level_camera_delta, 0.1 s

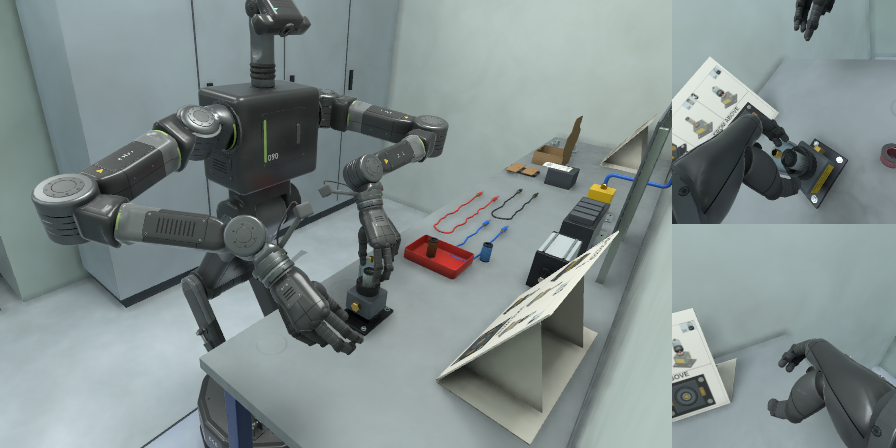R 47 468 540, 70 69 18, 25 0 -97, 50, tips 15 14 124, 24 79 125, 6 79 125, -10 41 66, -21 39 59. L 111 521 803, -1 100 0, -43 0 90, 56, tips 14 -11 124, 23 -82 125, 7 -82 125, -10 -40 66, -21 -39 60. Base. Camera 1516, 3 46 89, 100 -6 0

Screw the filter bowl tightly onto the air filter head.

R499500499t500500500i500500500m500500500r500500499l500500500 L499499500500441499501t500500500i500500500r500500499l500500500 B500500500
